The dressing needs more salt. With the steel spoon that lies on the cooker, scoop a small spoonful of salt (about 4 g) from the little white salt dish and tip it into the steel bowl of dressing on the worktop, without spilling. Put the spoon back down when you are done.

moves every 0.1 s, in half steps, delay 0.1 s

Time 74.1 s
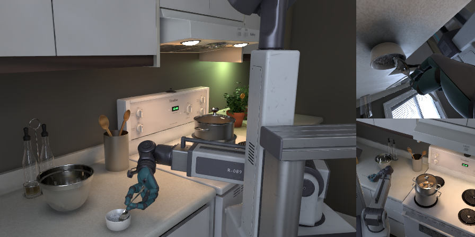C512 R459612453451504413566567466000t515540622i524555621m505554623r492529565l483531557e491589498

R497518510509492508500t501510497i499496499m500494497
R500518507511492512500
R502514506513492518500
R502512506514492519500
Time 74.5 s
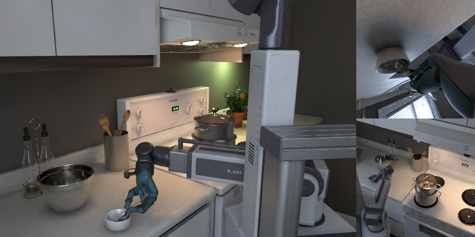C512 R458616455456506410562575475000t515540622i523554621m506554623r492529565l483531557e490590498

R502512506516492521500
R502512506514492519500
R500510507513492520500
R499510508513492520500
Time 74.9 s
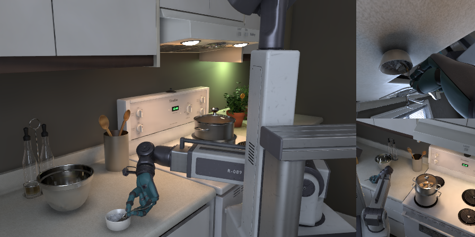C512 R459619455460509409551585487000t515540622i523554621m506554623r492529565l483531557e491589497

R500506507513490520500
R500502507513488520500
R504500505511490522500
R507500502511492522500
